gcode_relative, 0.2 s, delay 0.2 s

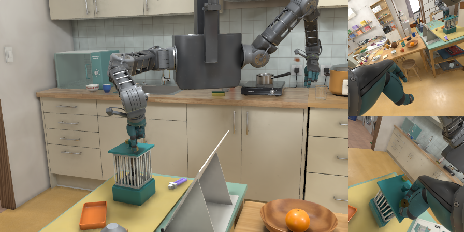R 553 -376 230, 0 1 -100, -100 7 0, 12, tips 17 27 124, 16 63 125, 7 44 63, -10 42 56. L -17 545 332, -2 -17 -98, -99 17 0, 23, tips 15 -20 124, 15 -73 125, 7 -43 74, -10 -40 66. Base. Camera 1830 -353 644, -97 9 -23, 10 99 -3

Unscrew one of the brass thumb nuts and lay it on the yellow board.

T1 G91 G1 X0.4 Y-1.5 Z-0.6 A0.0 B0.0 C23.8 S0.0
T2 G91 G1 X0.0 Y0.0 Z0.0 A0.0 B0.0 C0.0 S23.4
